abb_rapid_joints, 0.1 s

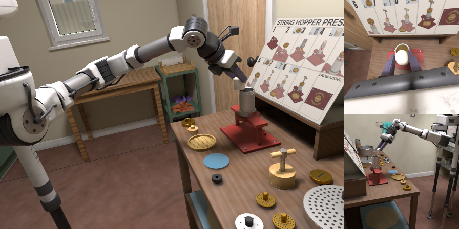R joints -76 91 75 105 119 79 -53, 817 262 243, 61 28 -74, 41 -91 -1, 34. Torso joints 672. Base. Camera 593 -474 467, -2 92 -40, 99 -5 -15
MoveAbsJ [-75.8,90.8,74.9,104.5,118.9,78.9,-52.5], vmax, fine, tool0;
g_MoveTo 34.1;
Set_torso [672.1];
Set_base [0.0,0.0,0.0];

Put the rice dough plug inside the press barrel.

MoveAbsJ [-73.1,90.8,75.6,99.2,119.4,77.1,-50.3], vmax, fine, tool0;
g_MoveTo 32.8;
